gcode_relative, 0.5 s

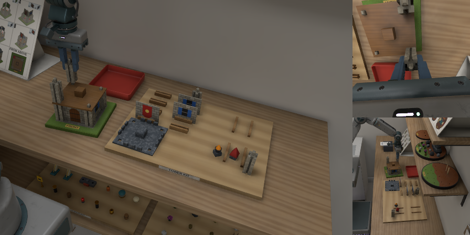R 556 129 151, 0 -1 -100, -16 99 -1, 23. Camera -165 -442 685, 75 22 -63, 35 -93 9

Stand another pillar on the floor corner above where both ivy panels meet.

G91 G1 X-0.6 Y-0.1 Z-11.5 A0.5 B0.0 C0.0 S0.2
